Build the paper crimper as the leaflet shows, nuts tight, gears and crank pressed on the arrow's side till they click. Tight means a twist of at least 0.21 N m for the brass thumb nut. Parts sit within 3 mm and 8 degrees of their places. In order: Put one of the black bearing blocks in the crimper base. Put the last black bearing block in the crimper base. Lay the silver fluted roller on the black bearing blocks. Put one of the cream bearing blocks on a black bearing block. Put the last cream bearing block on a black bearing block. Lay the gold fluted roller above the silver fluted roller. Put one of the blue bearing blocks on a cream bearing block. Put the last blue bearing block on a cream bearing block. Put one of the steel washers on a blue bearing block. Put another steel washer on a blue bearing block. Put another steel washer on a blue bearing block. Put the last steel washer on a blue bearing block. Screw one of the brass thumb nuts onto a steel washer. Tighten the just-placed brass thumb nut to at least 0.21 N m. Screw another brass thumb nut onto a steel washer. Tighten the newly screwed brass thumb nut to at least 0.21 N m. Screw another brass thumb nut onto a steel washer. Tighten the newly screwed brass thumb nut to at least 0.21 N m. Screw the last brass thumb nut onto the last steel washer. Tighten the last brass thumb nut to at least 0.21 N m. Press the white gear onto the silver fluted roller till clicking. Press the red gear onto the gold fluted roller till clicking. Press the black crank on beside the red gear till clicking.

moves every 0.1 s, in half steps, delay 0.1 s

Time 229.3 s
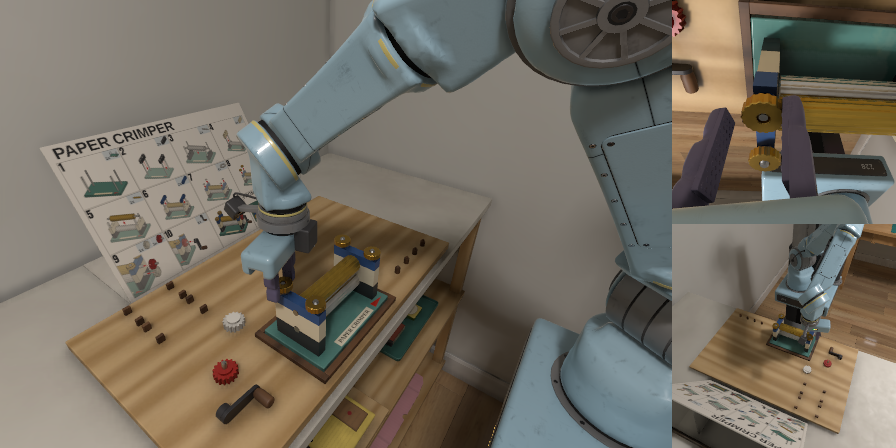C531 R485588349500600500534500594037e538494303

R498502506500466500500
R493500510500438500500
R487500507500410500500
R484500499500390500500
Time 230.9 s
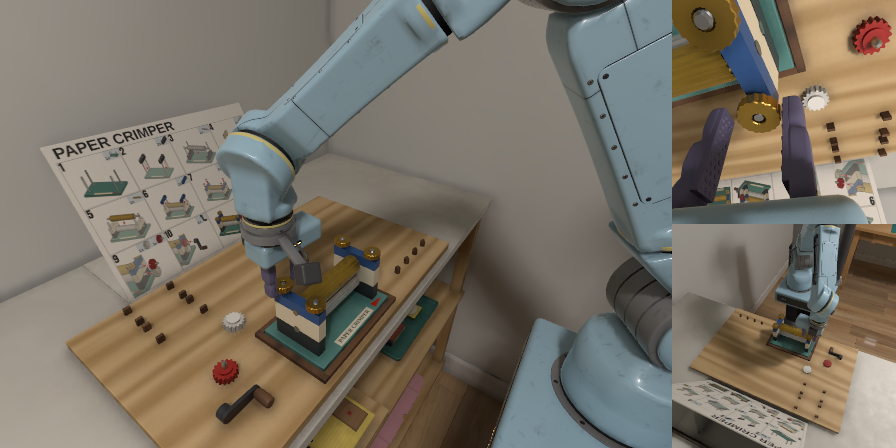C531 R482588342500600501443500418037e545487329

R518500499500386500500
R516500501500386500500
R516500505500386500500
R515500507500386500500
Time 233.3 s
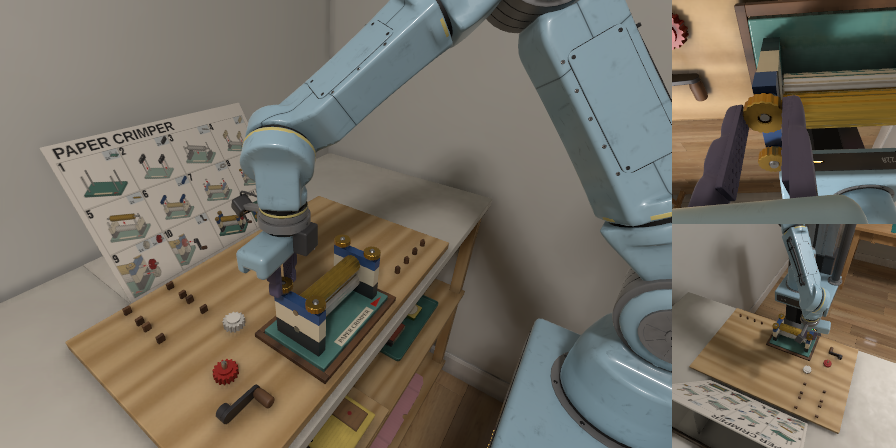C531 R486588348500600500551500586025e552491357

R507502490500610500500
R505502488500612500500
R503502488500612500500
R501502488500610500500
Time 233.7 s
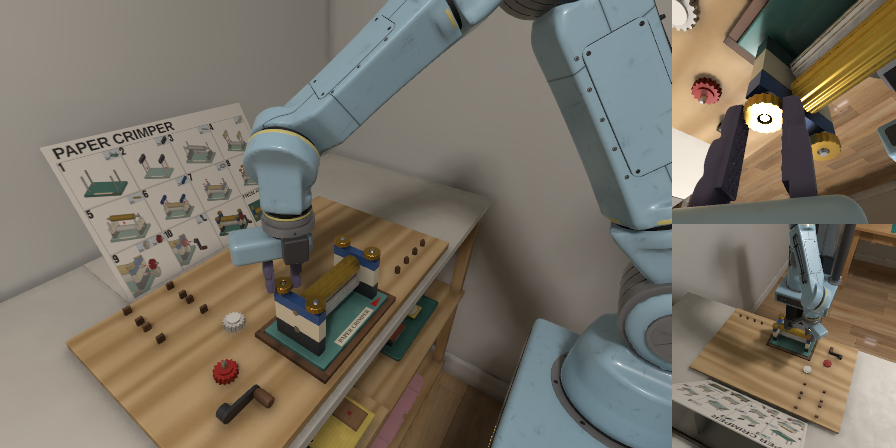C531 R487588346500600500597500524025e552488350

R497502488500612500500
R495502490500610500500
R493502491500610500500
R491502491500610500500
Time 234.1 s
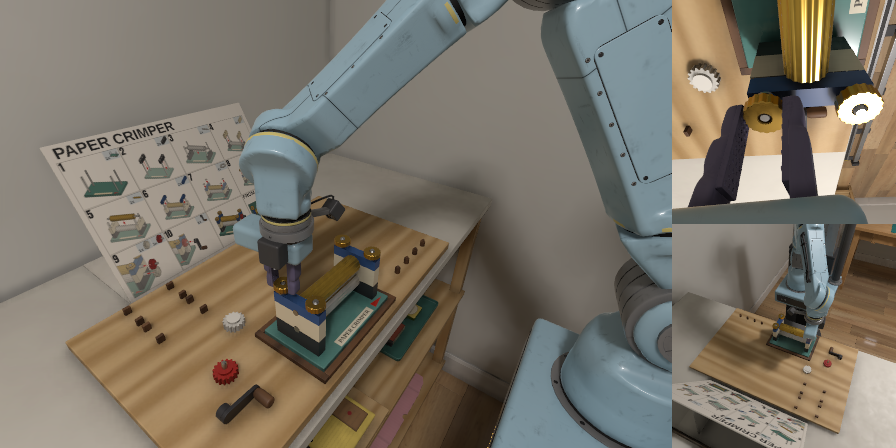C531 R487588344500600500583500444025e550486342

R488502495500612500500
R488502497500614500500
R488502499500616502500
R488502503500616500500
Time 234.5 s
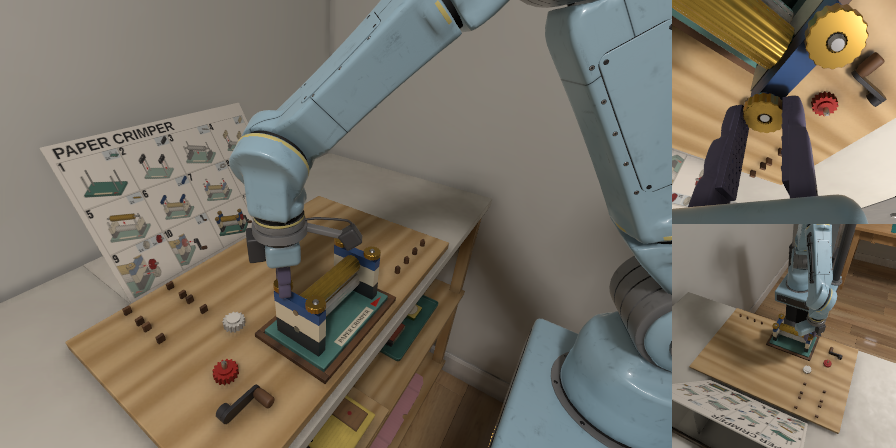C531 R485588343500600500514500401025e548486335

R488502505500616500500
R489502507500616500500
R491502509500616500500
R493502512500616500500
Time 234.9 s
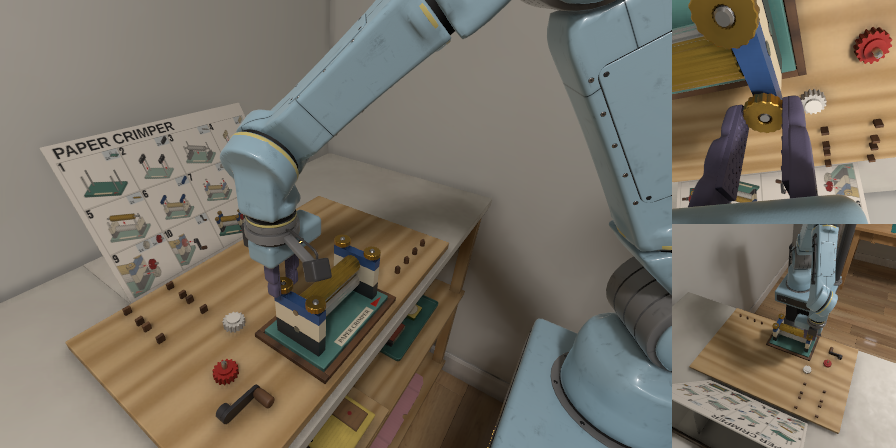C531 R482588343500600500433500426025e545487328

R495502514500618500500
R499502514500616500500
R501502514500618500500
R503502514500618500500
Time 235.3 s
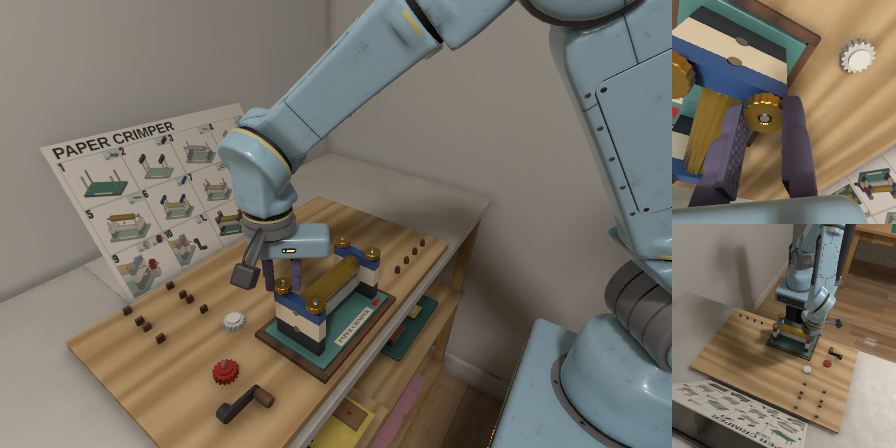C531 R481588346500600500400500504025e542489322

R507502513500616500500
R509502511500616500500
R511502509500614500500
R512502507500616500500
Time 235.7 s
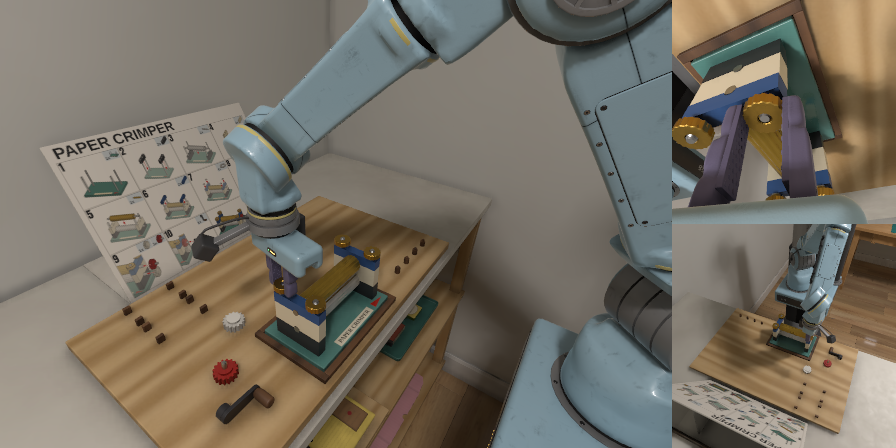C531 R482588348500600500439500579025e540491315

R514502503500618500500
R514502501500616500500e488518447
R512502499500604500500
R508502497500582500500
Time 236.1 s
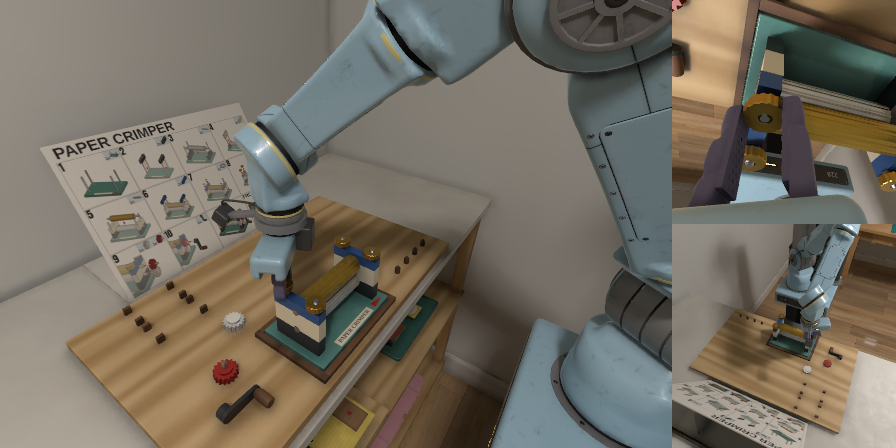C531 R485588349500600500522500597025e538494305

R506502498500552500512
R502502500502524500500
hold
R500500498
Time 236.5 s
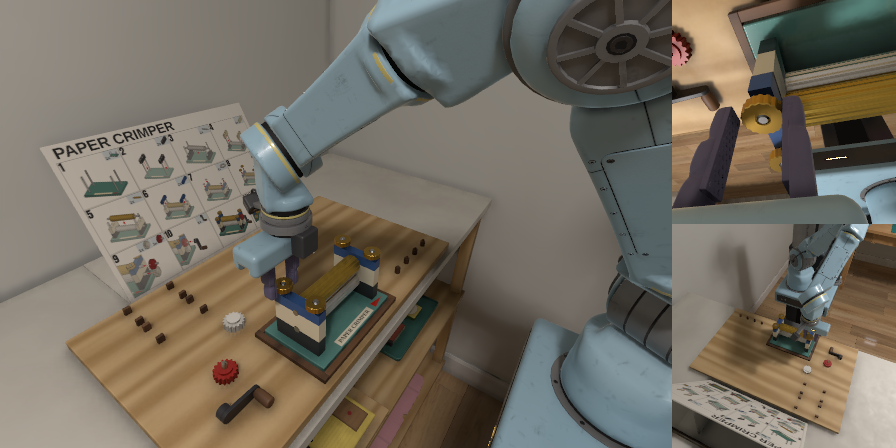C531 R486588348500600500561500579037e537496299

R500500502500484500500
R499500508500460500500
R495500510500430500500
R489500507500404500500
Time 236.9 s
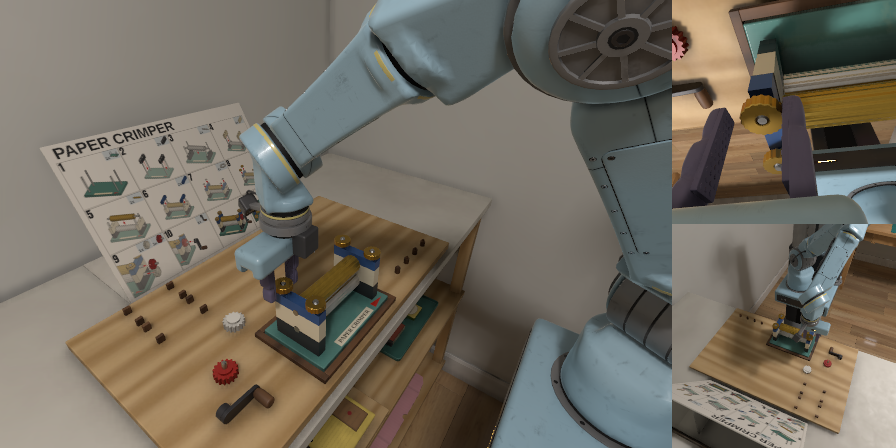C531 R486588349500600500550500587037e537495301

R484498503500390500500
R482498501500384500500
R484500495500382498500
R485500491500382498500
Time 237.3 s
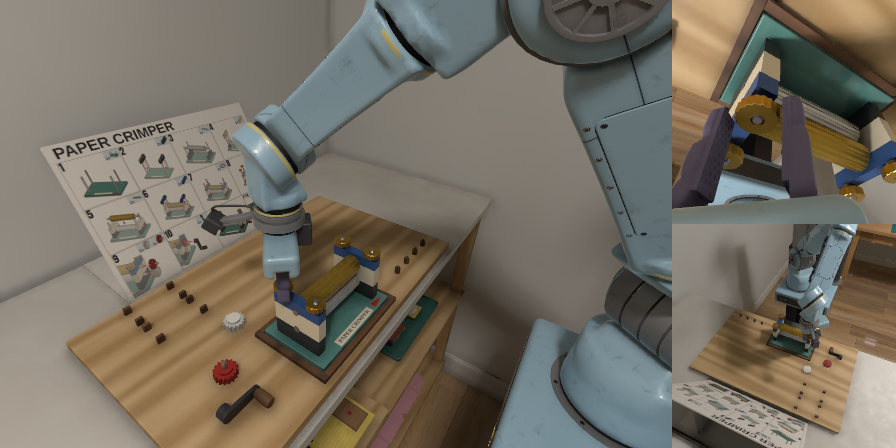C531 R483588350499600500474500597037e539492310

R487500489500384500500
R491500487500386500500
R493500483500384500500
R497500482500386500500
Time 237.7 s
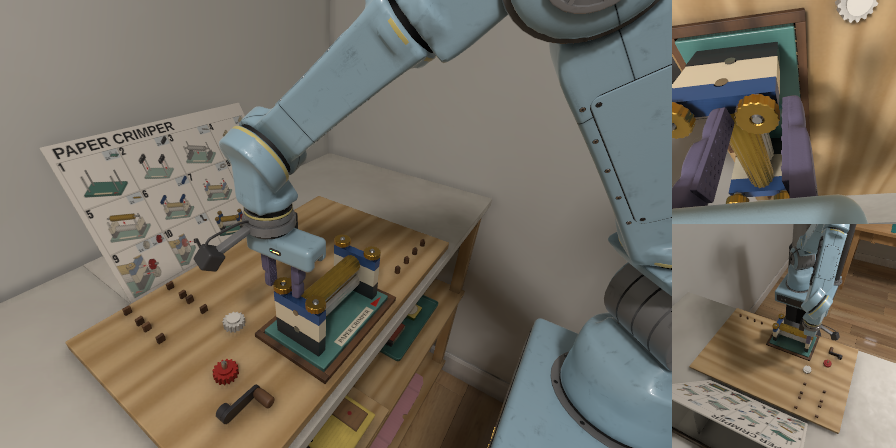C531 R480588348500600500409499541037e540490319

R501500484500384498500
R503500484500382498500
R507500485500384500500
R511500487500384500500
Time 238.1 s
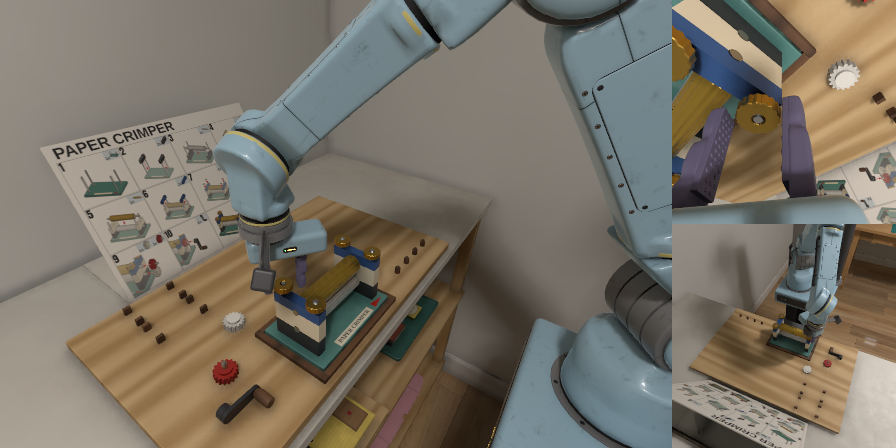C531 R480588344500600500410500457037e543489325

R515500489500384500500
R517500493500384500500
R516498497500384500500
R516500499500384500500
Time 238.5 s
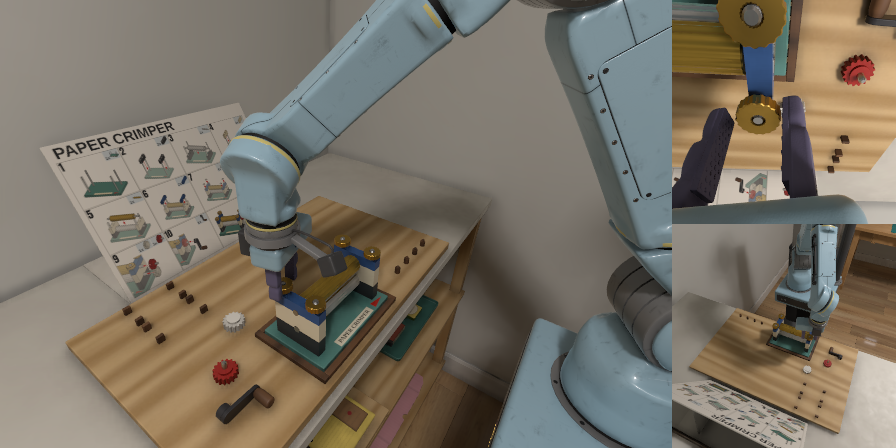C531 R483588342500600500476500403037e546487332

R516502503500384500500
R517500507500388500500
R513500509500390500500
R511500513500388500500
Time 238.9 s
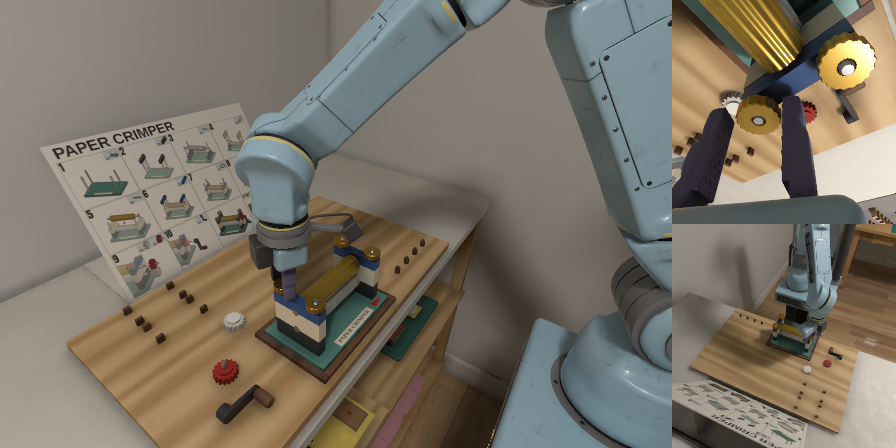C531 R487588342500600500557500418037e550486339

R509500515500390500500
R505500516500392500500
R501500516500392500500
R497500516500390500500
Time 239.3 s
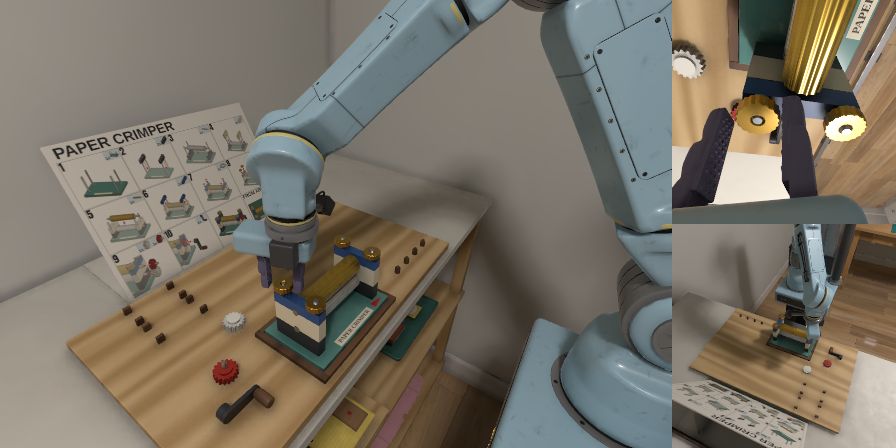C531 R489588345500600500599500487037e552487347

R495500516500390500500
R493502514500390500500
R489500511500392500494
R488500505500408500500
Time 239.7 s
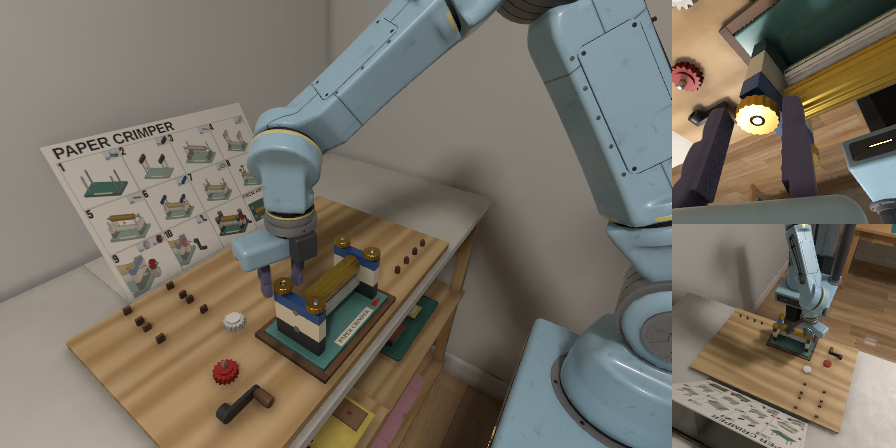C531 R488588348500600501577500564037e553489355

R488500499500430500464
R494500498500462500500
R498500500500486500500
hold
